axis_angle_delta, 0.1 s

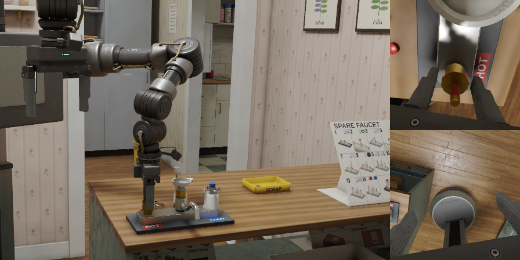R 599 -157 397, 0 0 -100, 0 -100 0, 110. L 454 238 71, 0 0 -100, 82 -57 0, 46. Base. Camera 1434 -717 550, -64 75 -19, 76 65 4

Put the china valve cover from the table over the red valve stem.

right position: 0.0 0.0 0.0
left position: 0.0 0.0 3.1; rotation: -0.03 -0.02 1.00 0.7
